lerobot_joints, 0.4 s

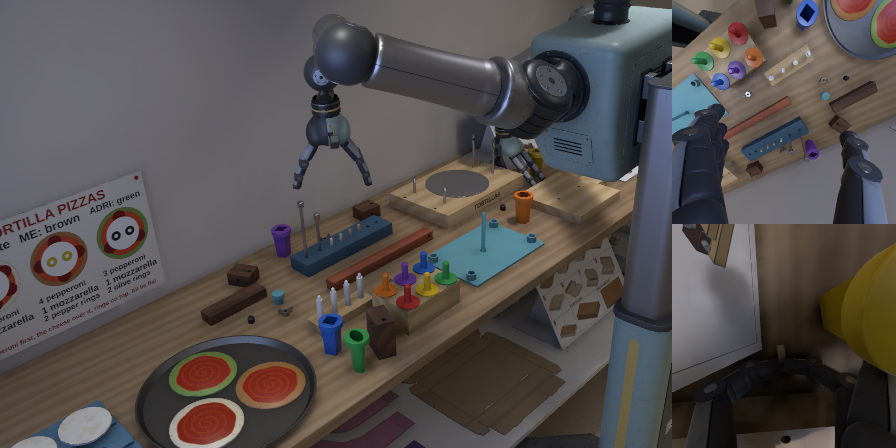R joints 84 46 -125 73 -59 0 -58, 528 -449 2, -6 -16 -99, -100 3 5, 2, tips 0 -12 128, 23 94 137, 0 8 130, -23 97 134. L joints 133 57 -129 113 -80 19 10, 475 349 312, 0 0 -100, 64 77 0, 126, tips 0 76 145, 23 -74 147, 0 -74 147, -23 -74 147. Torso joints 869. Base. Camera -553 1312 949, 64 -60 -47, -71 -70 -8
{"right_j1.pos": 84.1, "right_j2.pos": 45.8, "right_j3.pos": -124.7, "right_j4.pos": 72.9, "right_j5.pos": -58.8, "right_j6.pos": 0.3, "right_j7.pos": -58.2, "right_grip.pos": 2, "right_thumb_x.pos": 0.0, "right_thumb_y.pos": -12.1, "right_thumb_z.pos": 128.4, "right_index_x.pos": 23.0, "right_index_y.pos": 94.0, "right_index_z.pos": 136.5, "right_middle_x.pos": 0.0, "right_middle_y.pos": 7.7, "right_middle_z.pos": 130.1, "right_ring_x.pos": -23.0, "right_ring_y.pos": 97.0, "right_ring_z.pos": 134.2, "left_j1.pos": 133.1, "left_j2.pos": 57.4, "left_j3.pos": -128.9, "left_j4.pos": 113.0, "left_j5.pos": -80.1, "left_j6.pos": 19.4, "left_j7.pos": 9.9, "left_grip.pos": 100, "left_thumb_x.pos": 0.0, "left_thumb_y.pos": 75.7, "left_thumb_z.pos": 144.9, "left_index_x.pos": 23.0, "left_index_y.pos": -74.0, "left_index_z.pos": 146.6, "left_middle_x.pos": 0.0, "left_middle_y.pos": -74.0, "left_middle_z.pos": 146.6, "left_ring_x.pos": -23.0, "left_ring_y.pos": -74.0, "left_ring_z.pos": 146.6, "t1.pos": 869.5, "forward.pos": 0.0, "left.pos": 0.0, "turn_left.pos": 0.0}

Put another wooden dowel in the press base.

{"right_j1.pos": 86.1, "right_j2.pos": 47.2, "right_j3.pos": -124.3, "right_j4.pos": 75.2, "right_j5.pos": -60.4, "right_j6.pos": -0.3, "right_j7.pos": -57.8, "right_grip.pos": 0, "right_thumb_x.pos": 0.0, "right_thumb_y.pos": -9.2, "right_thumb_z.pos": 127.2, "right_index_x.pos": 23.0, "right_index_y.pos": 92.7, "right_index_z.pos": 138.2, "right_middle_x.pos": 0.0, "right_middle_y.pos": 4.8, "right_middle_z.pos": 129.2, "right_ring_x.pos": -23.0, "right_ring_y.pos": 92.1, "right_ring_z.pos": 138.0, "left_j1.pos": 133.2, "left_j2.pos": 57.4, "left_j3.pos": -128.9, "left_j4.pos": 113.0, "left_j5.pos": -80.1, "left_j6.pos": 19.4, "left_j7.pos": 9.9, "left_grip.pos": 100, "left_thumb_x.pos": 0.0, "left_thumb_y.pos": 75.7, "left_thumb_z.pos": 144.9, "left_index_x.pos": 23.0, "left_index_y.pos": -74.0, "left_index_z.pos": 146.6, "left_middle_x.pos": 0.0, "left_middle_y.pos": -74.0, "left_middle_z.pos": 146.6, "left_ring_x.pos": -23.0, "left_ring_y.pos": -74.0, "left_ring_z.pos": 146.6, "t1.pos": 869.5, "forward.pos": 0.0, "left.pos": 0.0, "turn_left.pos": 0.0}
